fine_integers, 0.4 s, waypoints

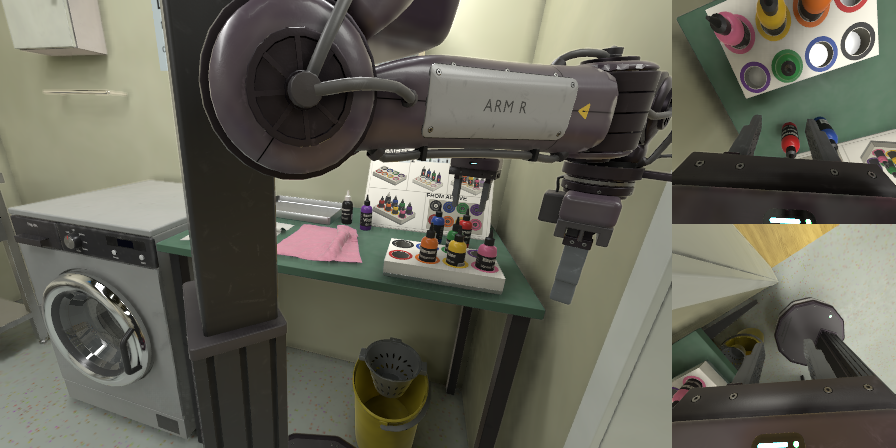R 264 -226 157, 0 0 -100, -93 -37 0, 49. L 502 118 152, -1 -1 -100, -39 92 0, 56. Base. Camera -159 -389 343, 45 83 -32, 88 -46 4
26430,-22554,15732,-26013,17548,-11,4925,50166,11840,15213,6160,-30735,67,5562,0,0,0

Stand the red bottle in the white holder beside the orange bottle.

26384,-22530,15745,-26018,17550,-23,4925,57414,17170,14212,9364,-29968,31,5562,3,2,0
